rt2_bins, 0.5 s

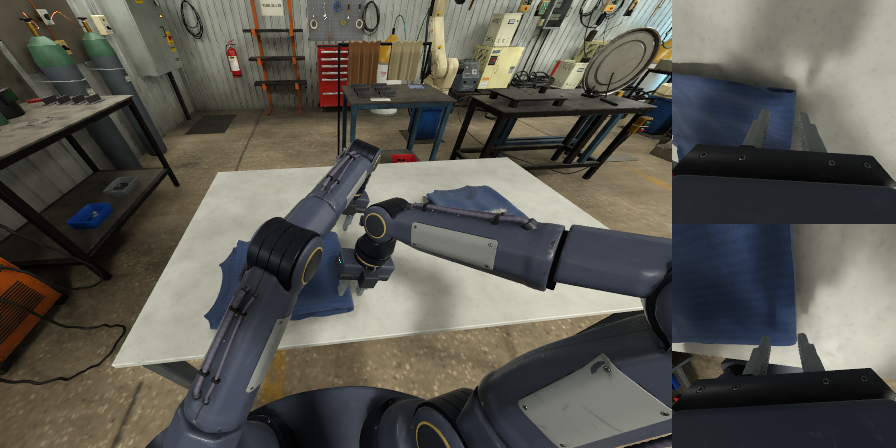R 331 -73 864, 0 26 -97, 3 -97 -26, 36. L 544 -65 874, -1 26 -97, 3 -97 -26, 37. Base. Camera 55 -10 1338, 73 -7 -68, -10 -99 0

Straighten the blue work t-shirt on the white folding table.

0 128 126 113 128 128 128 172 128 127 109 128 128 128 169 128 128 128
